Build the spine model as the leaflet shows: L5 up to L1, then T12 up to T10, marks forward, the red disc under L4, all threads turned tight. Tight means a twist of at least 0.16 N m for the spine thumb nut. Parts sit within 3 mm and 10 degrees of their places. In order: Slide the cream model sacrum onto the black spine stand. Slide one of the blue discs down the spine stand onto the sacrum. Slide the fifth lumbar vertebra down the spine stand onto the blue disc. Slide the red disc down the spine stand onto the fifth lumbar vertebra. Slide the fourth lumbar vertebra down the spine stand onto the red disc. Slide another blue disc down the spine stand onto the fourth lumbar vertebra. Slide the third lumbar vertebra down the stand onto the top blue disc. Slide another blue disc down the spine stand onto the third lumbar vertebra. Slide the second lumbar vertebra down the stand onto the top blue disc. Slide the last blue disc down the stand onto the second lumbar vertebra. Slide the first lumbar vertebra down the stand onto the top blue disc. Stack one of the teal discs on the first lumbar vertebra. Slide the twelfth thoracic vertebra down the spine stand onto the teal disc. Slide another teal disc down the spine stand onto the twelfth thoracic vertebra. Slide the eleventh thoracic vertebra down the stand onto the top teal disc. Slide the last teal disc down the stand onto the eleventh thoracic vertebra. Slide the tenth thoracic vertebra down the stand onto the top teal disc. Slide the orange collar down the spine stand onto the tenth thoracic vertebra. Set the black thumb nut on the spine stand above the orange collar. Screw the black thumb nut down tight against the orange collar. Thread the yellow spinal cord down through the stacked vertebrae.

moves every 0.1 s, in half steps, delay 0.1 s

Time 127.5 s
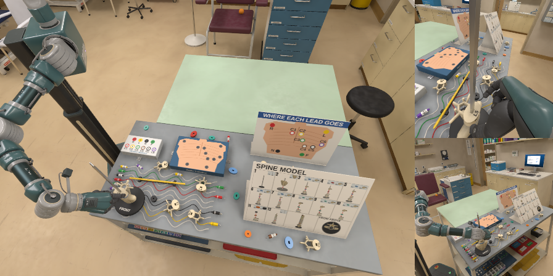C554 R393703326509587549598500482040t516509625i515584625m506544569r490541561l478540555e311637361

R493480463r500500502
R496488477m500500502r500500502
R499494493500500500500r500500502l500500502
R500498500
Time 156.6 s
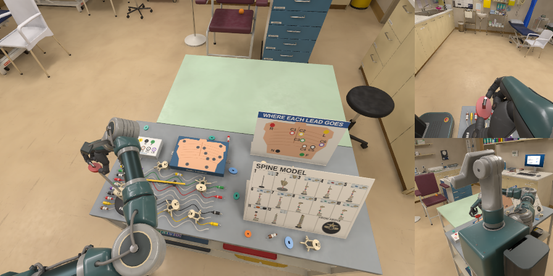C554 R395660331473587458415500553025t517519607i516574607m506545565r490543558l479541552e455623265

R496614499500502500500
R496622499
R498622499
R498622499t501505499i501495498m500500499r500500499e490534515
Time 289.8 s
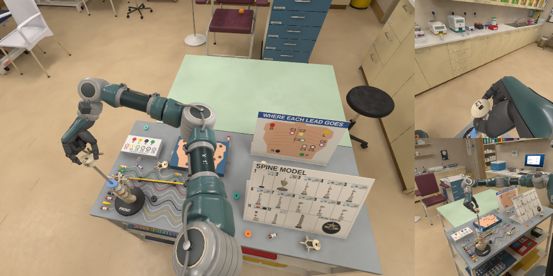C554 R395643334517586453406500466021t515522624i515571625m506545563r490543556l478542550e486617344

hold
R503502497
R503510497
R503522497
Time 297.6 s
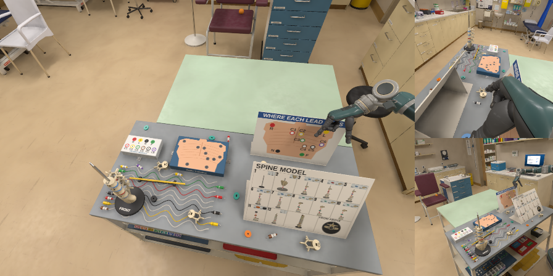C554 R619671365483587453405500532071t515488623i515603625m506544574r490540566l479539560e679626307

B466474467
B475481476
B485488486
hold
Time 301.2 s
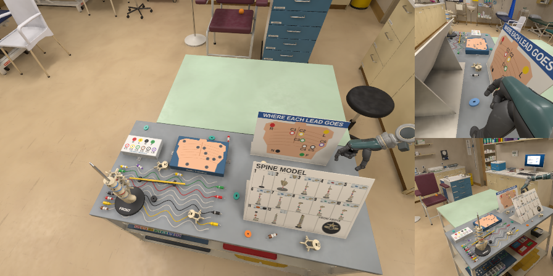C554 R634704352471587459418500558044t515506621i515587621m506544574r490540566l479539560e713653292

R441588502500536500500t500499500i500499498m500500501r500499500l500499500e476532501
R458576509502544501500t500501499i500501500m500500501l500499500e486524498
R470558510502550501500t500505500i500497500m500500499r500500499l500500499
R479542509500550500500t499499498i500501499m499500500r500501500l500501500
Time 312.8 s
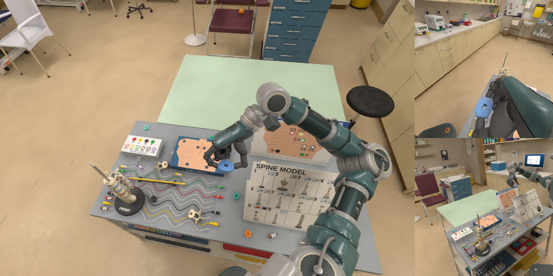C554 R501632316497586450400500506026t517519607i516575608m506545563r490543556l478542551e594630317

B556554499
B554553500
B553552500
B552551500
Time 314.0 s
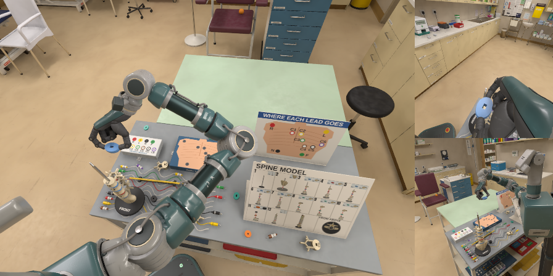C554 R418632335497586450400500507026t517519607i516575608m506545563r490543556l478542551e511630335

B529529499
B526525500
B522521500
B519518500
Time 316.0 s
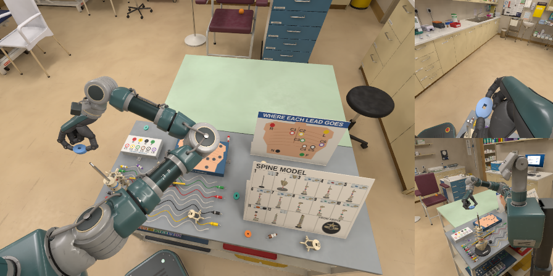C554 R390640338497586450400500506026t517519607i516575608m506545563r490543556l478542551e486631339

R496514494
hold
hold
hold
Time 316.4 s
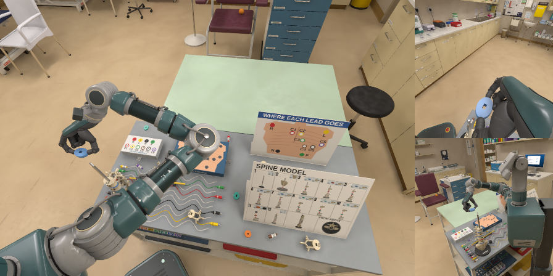C554 R390643338497586450400500506026t517519607i516575608m506545563r490543556l478542551e487632339

R505498493
R510500487
R517502479502500501500
R524502473
R524504473
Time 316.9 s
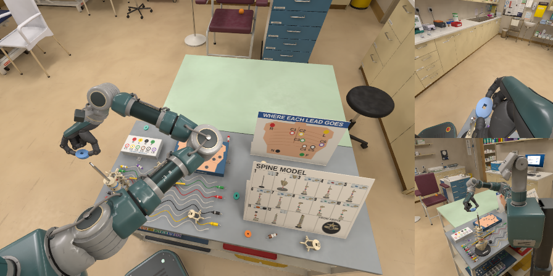C554 R391644336497587450400500506026t517519607i516575608m506545563r490543556l478542551e489631336

R520504476
R513506484501500498500
hold
R500502496
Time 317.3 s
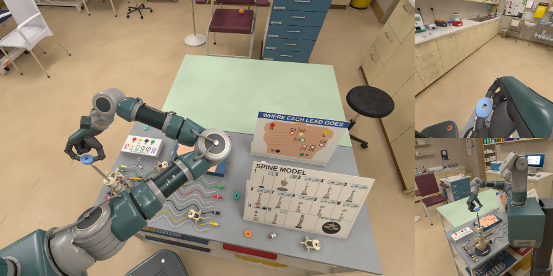C554 R396645332497587450400500506026t517519607i516575608m506545563r490543556l478542551e494628331

hold
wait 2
R500500496
hold
R500502496
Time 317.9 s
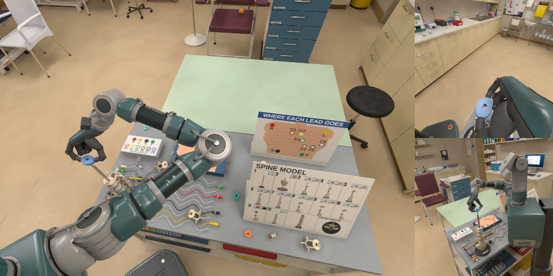C554 R396645331497587450400500506026t517519607i516575608m506545563r490543556l478542551e495628330

R499506497
R499510497
R499510497
R500510496
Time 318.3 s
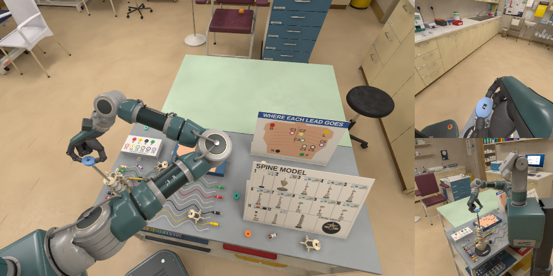C554 R396647331497587450400500506026t517519607i516575608m506545563r490543556l478542551e495628330

R498512495
R497510497
R499504497
hold
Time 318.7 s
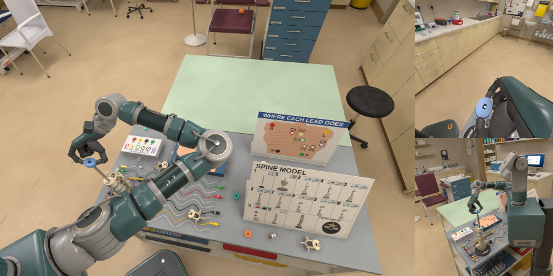C554 R396649331497587450400500506026t517519607i516575608m506545563r490543556l478542551e496628329

hold
hold
R499506497
R499514497
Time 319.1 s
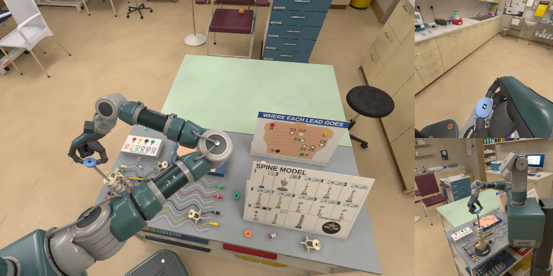C554 R396649331497587450400500506026t517519607i516575608m506545563r490543556l478542551e496628329

R499526497
R499536497
R499556497
R499574497
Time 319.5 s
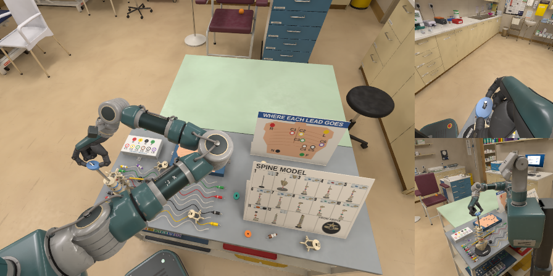C554 R396655331497587450400500506025t517519607i516575608m506545563r490543556l478542551e496628328

R501596498
R501606498
R500600500
R500582500
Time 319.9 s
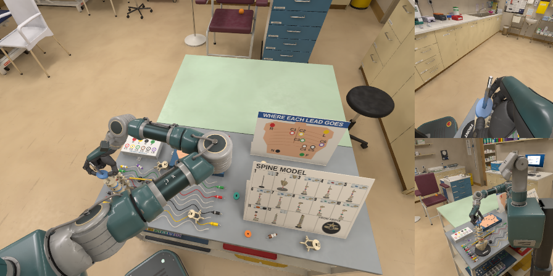C554 R396674331497586450400500505025t517519606i516575608m506545563r490543556l478542551e497628327

R501552498
R501528498
Ri501491496
hold
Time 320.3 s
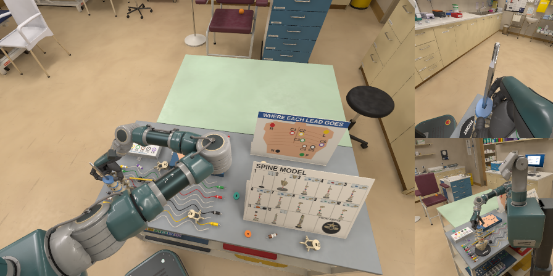C554 R396684331497587450400500505025t517519606i516575608m506545563r490543556l478542551e497630328

hold
R499500497t500504499i501495499
Rt499500500i500500501
Rt499499500i500501501
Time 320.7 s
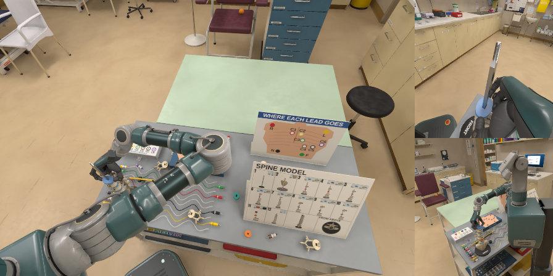C554 R396684331497587450400500505026t518519606i516575607m506545563r490543556l478542551e497630328

R499496497t498498500i499501500
R499490497t498498501i499501500
R499484497t500497502i500502500
R500474504t500496504i499505504m500499504r500498504l500498502
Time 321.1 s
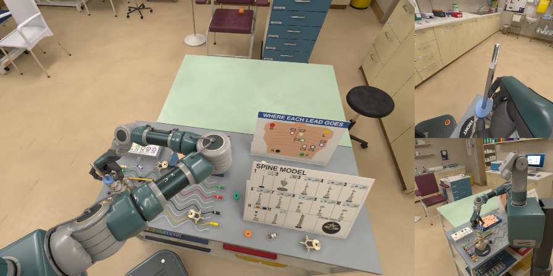C554 R396683331497587450400500505029t516517607i516577608m506545563r490543556l478542551e497630328

R501464513t500496504i499504504m500498507l501497503
R501458530m500498507r500498507l501498505
R503458542m500500506
R503464551m500501504r500500504l500500503
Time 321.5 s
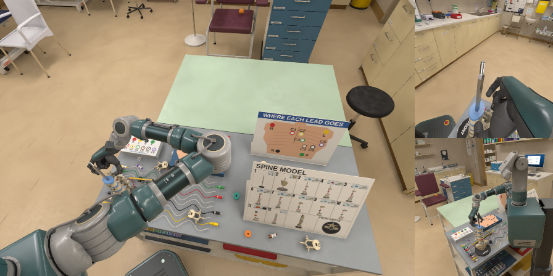C554 R397676336497587450400500506035t516513611i515582612m506543570r490540562l479539555e496630328

R501472550t499500500m500501503r500500502
R500482539r500500502l500500502
R501488524r500500502
R501494509l500500502
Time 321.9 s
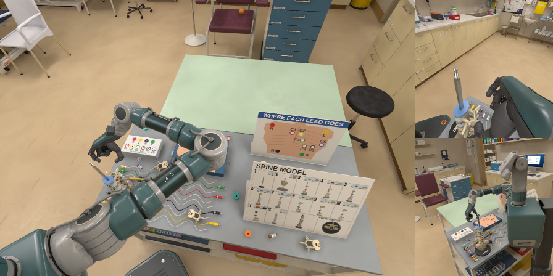C554 R397671346497587450400500505035t515513612i515582612m506544574r490540565l479539558e494632332

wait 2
R499498497
hold
Rt500499501i500501502
Rt501495506i499506507
Rt504487511i500515511
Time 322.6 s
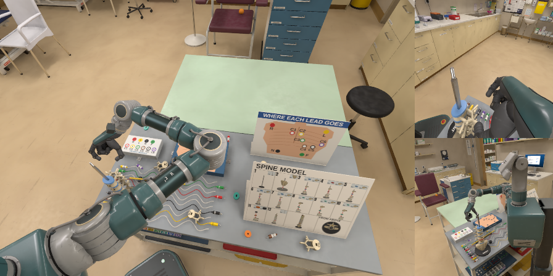C554 R397670347497587450400500505036t515512612i515583614m506544574r490540566l478539560e493633332

Rt500481510i501519509
Rt497482505i501514504
Rt501489501i501506500
Rt500496499
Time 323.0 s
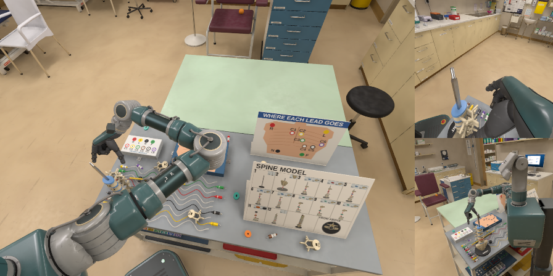C554 R397670347497587450400500505069t515490624i515604624m506544574r490540566l478539560e493633332

hold
hold
Ri500501500
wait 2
Re501508496
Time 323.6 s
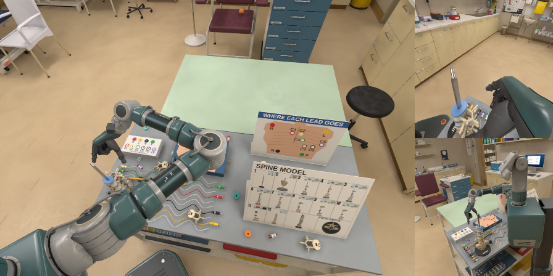C554 R397670347497587450400500505071t515488623i515604624m506544574r490540566l478539560e493633332

hold
Re499518497
Re499524497
R500502496e499526497
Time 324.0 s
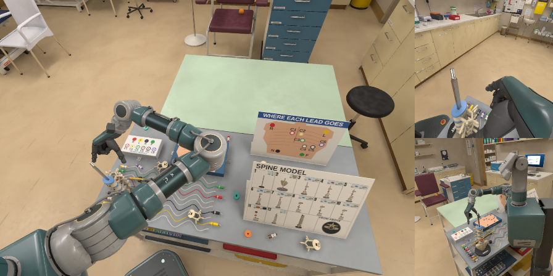C554 R397670347497587451400500505071t515488623i515604624m506544574r490540566l478539560e493635332

Re499524497
Re497534497
Re495540496
R501500498500500500500e491546496
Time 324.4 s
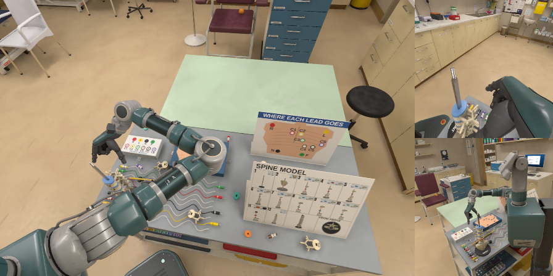C554 R397670347497587451400500505071t515488623i515604624m506544574r490540566l478539560e492641332

Re489552496
Re491542496
hold
hold
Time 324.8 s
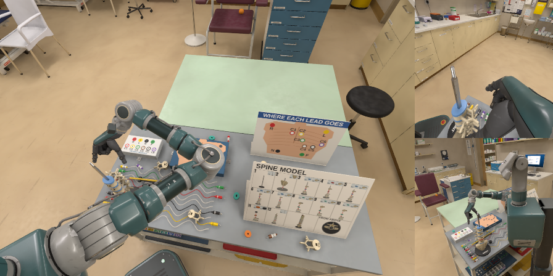C554 R397670347497587450400500505071t515488623i515604624m506544574r490540566l478539560e490650331

hold
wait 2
R503490499500508500500t500508502i500498501
R506482500500514500500t500513501i500492501
R513480501500518500500t500516501i500488501e534442479
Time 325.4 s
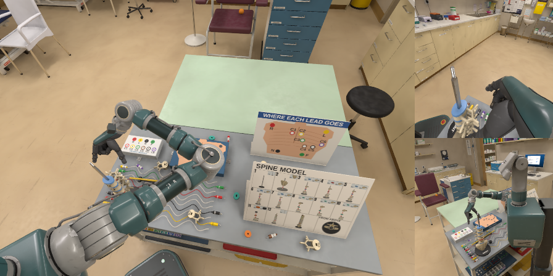C554 R397670347496587450400500507069t515490623i515604624m506544574r490540566l478539560e490650331

R516486504500518500500t500512500i500487500e536436476
R519488507500518500500t500512500i500489500e528458474
R517488507500518500500t500506500i500488500
R529486514500526500500t500505500i500495500
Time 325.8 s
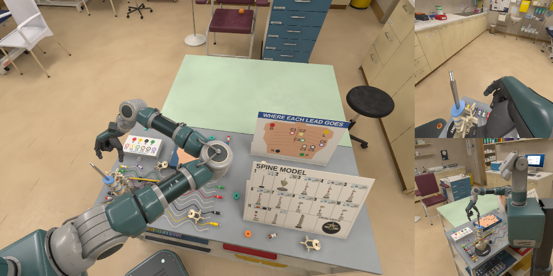C554 R400667348490587451402500519043t515508624i515587625m506544574r490540566l478539560e497639326

R553482524500542500500t500503500i500496500
R579482534500556500500t500504500i500497500l501500499
R598488541500566500500t500501500i500498500l501500500
R608496548498570499500t500503500i500496500
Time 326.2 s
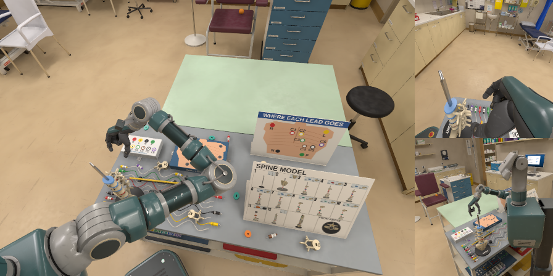C554 R409663354477587456411499545033t515514624i515580626m506544574r490540566l479539560e498656316

R613500552498572499500t499500500i499500500
R613500552498572499500i500501500
R613500552498572499500t500499500i500502500
R611500551499572497500
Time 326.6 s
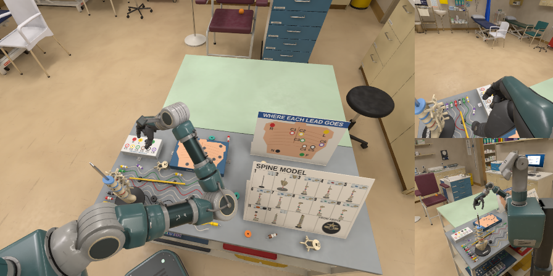C554 R431663365458586472444499583031t515515624i515579626m506544574r490540566l479539560e498671302

R611500551501572498500
R609502550501572498500
R608502548500572500500
R608500541498572499500e506502481
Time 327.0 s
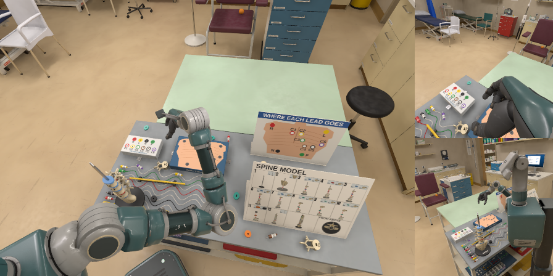C554 R453663378450586496491499600032t515514624i515580626m506544574r490540566l479539560e498675294

R608500531500572500500
R611500519501572498500
R613500504501572498500
R612504495498572499500
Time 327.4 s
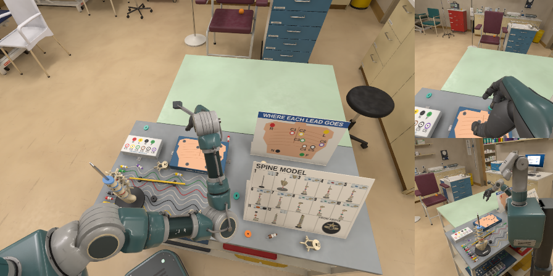C554 R476663386454586521541500591032t515514624i515580626m506544574r490540566l479539560e498676290

R609512486498572499500
R603526481500572500500
R595542478500572500500e491516475
R586558479498574499500e489516478
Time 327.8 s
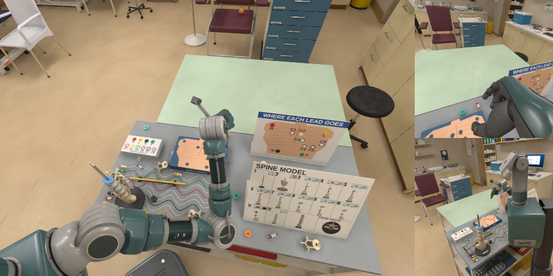C554 R500665385469586540580500560032t515514624i515580626m506544574r490540566l479539560e497678286

R578574478498574499500e484522485
R571586479498572499500e479528494
R568594480498572499500e476528501
R566596481498572499500e475526514
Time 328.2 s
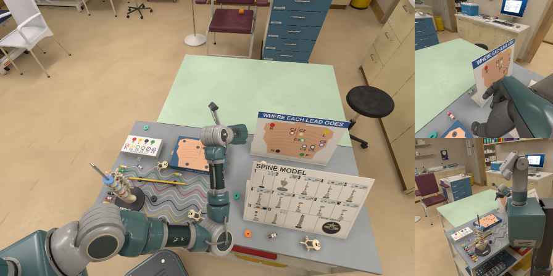C554 R518678381493586550599500514032t515514624i515580626m506544574r490540566l479539560e494682282

R566600481500572500500e474524526
R564600480498572499500e475520540
R565598483498572499500e476514553
R563596482498572499500e476508564
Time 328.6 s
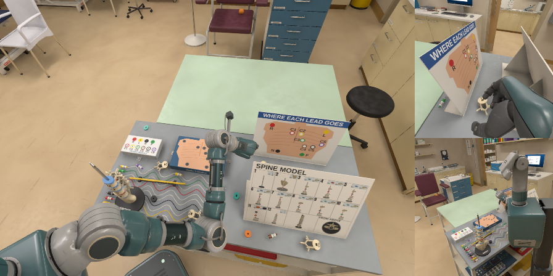C554 R536700376521586546591500458032t515514624i515580626m506544574r490540566l479539560e488688288

R562592484500570500500e479502573
R555584486500562500500e481492579
R546570488499552502500e486484576
R536554491499542502500
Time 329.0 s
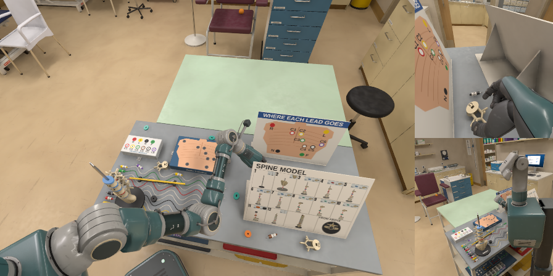C554 R549717373538586533565501424032t515514624i515580626m506544574r490540566l479539560e485688298

R524536494500530500500
R515522495498518499500
hold
hold
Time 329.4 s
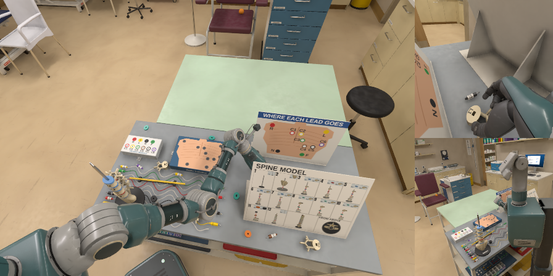C554 R555725372544587524546500411032t515514624i515580626m506544574r490540566l479539560e483685309

hold
hold
R500506500
R503514503
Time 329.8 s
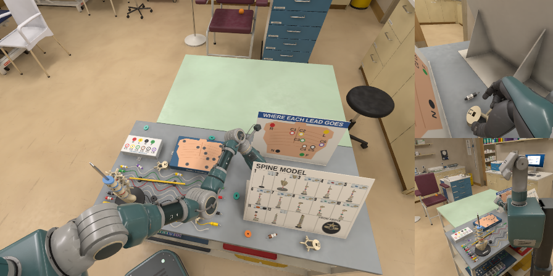C554 R556726372544587523546500411032t515514624i515580626m506544574r490540566l479539560e483684309

R508526507502502501500
R510532508
R507536505
R504532501
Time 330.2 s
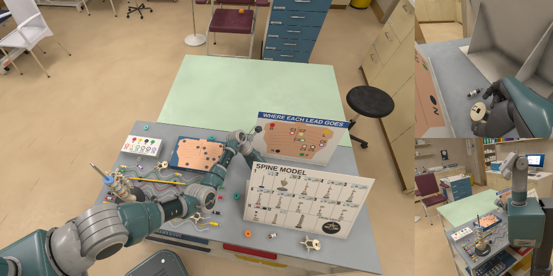C554 R558731374544587523545501411032t515514624i515580626m506544574r490540566l479539560e482683313

R502524501
R500514500
hold
hold
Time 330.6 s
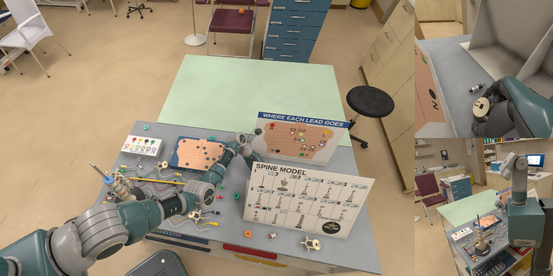C554 R559736374544587523545501411032t515514624i515580626m506544574r490540566l479539560e481682316

hold
hold
Rt500503500i500497500
Rt500505500i500495500
Rt500505500i500495500
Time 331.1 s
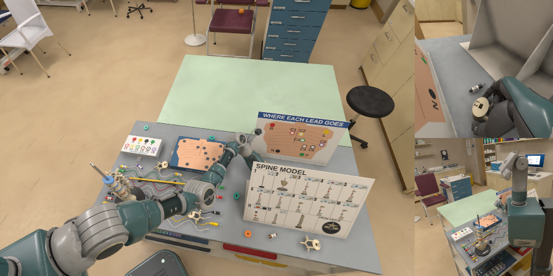C554 R559736374544587523545501411029t515517624i515577626m506544574r490540566l479539560e481682316

Rt500505500i500495500
Rt500504500i500495500
Rt500500499i500498500
Rt501508498i501491498m500500499r500500499l500500499
Rt501516497i502483496m500500497r500500497l500500497
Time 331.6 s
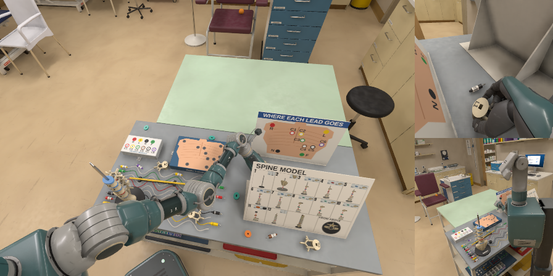C554 R559736374544587523545501411025t515519624i515574626m506544574r490540566l479539560e481682316

Rt501522495i502479494
R497490497i502480495m500500497r500500497l501500497
R499484497t502522495i503479495m500500497r500500497
R500480496m500500497l501501498
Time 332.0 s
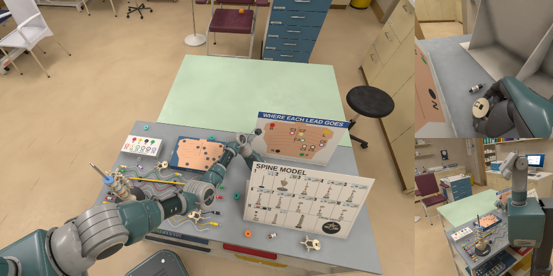C554 R558736374544587523545501411022t515521624i515572625m506544571r490540563l479539556e481682316

R499480497m500500497r500500497l500500498
R497486497
Rm500500497r500500497l500500498
hold
